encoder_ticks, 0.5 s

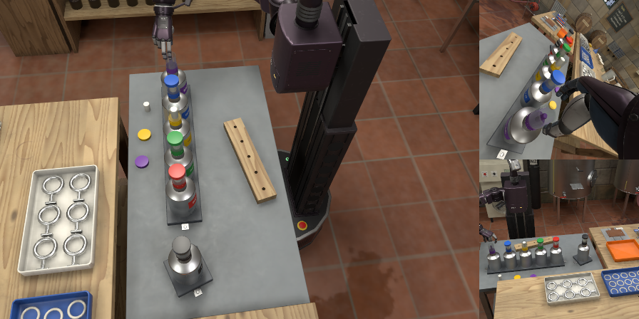R joints 78 66 -75 106 112 -68 -45, 445 -196 273, 0 0 -100, 18 98 0, 57, tips 12 4 105, 20 74 105, 5 75 105, -8 33 54, -18 34 48. Torso joints 701. Base. Camera 369 866 1250, -10 -52 -85, -99 12 4
2937,2799,1197,3250,3320,1277,1536,57,12,4,105,20,74,105,5,75,105,-8,33,54,-18,34,48,701,0,0,2048

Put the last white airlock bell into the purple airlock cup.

2956,2797,1211,3248,3331,1251,1550,57,13,4,105,20,74,105,5,75,105,-8,34,55,-17,33,50,701,0,0,2048
